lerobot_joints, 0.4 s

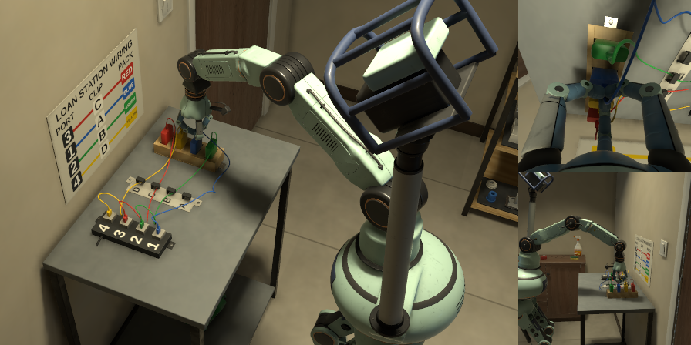R joints 21 52 61 3 61 -90, 593 -238 98, 0 0 -100, 39 92 0, 0, tips 0 -8 131, 7 4 132, -7 5 131. Torso joints 290. Base. Camera -50 1118 1435, 22 -68 -70, -93 -36 5
{"j1.pos": 21.5, "j2.pos": 51.6, "j3.pos": 60.8, "j4.pos": 3.1, "j5.pos": 61.2, "j6.pos": -90.1, "grip.pos": 0, "thumb_x.pos": 0.0, "thumb_y.pos": -7.7, "thumb_z.pos": 131.0, "index_x.pos": 7.2, "index_y.pos": 4.1, "index_z.pos": 132.0, "middle_x.pos": -7.2, "middle_y.pos": 4.7, "middle_z.pos": 131.3, "t1.pos": 289.7, "forward.pos": 0.0, "left.pos": 0.0, "turn_left.pos": 0.0}

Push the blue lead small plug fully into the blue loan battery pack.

{"j1.pos": 21.4, "j2.pos": 51.8, "j3.pos": 60.9, "j4.pos": 3.0, "j5.pos": 61.1, "j6.pos": -90.1, "grip.pos": 12, "thumb_x.pos": 0.0, "thumb_y.pos": -15.7, "thumb_z.pos": 133.0, "index_x.pos": 14.7, "index_y.pos": 8.6, "index_z.pos": 133.1, "middle_x.pos": -14.8, "middle_y.pos": 8.6, "middle_z.pos": 132.6, "t1.pos": 289.7, "forward.pos": 0.2, "left.pos": 0.0, "turn_left.pos": 0.0}
